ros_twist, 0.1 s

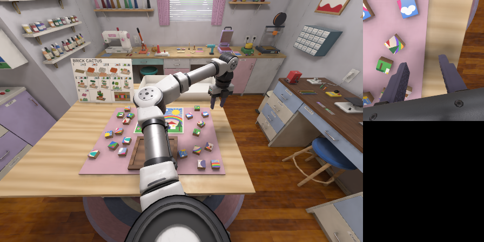R 776 -232 153, 0 0 -100, 23 -97 0, 46. Base. Camera 251 -5 575, 70 -5 -71, -7 -100 0

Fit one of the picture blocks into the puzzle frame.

twist: {linear: {x: 0.189, y: 0.068, z: -0.073}, angular: {x: 0.00, y: 0.00, z: 0.13}}
gripper: {position: 0.046}
cmd_vel: {linear: {x: 0.000, y: 0.000}, angular: {z: 0.00}}
